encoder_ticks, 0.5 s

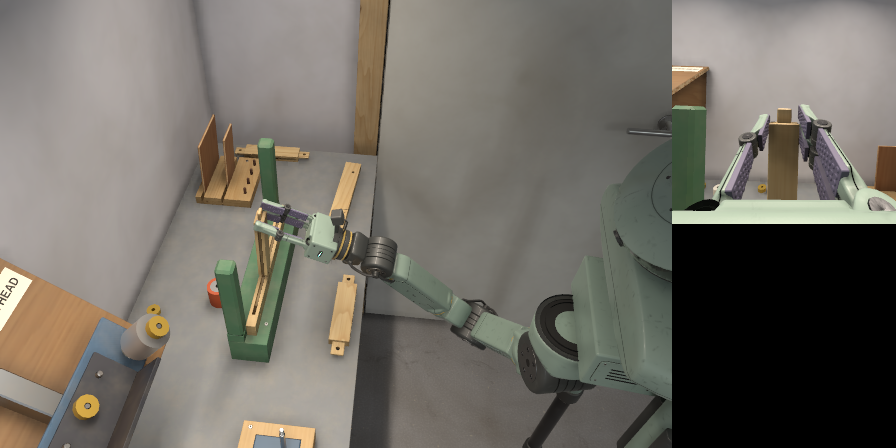R joints 72 42 -54 127 -153 31 18, 802 -136 265, 93 11 35, 11 -99 3, 35. Torso joints 615. Base. Camera 503 620 1059, 14 -69 -71, -98 -22 1
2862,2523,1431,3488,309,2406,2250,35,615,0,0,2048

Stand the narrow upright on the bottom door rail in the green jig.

2868,2522,1421,3484,319,2421,2245,21,613,0,0,2048
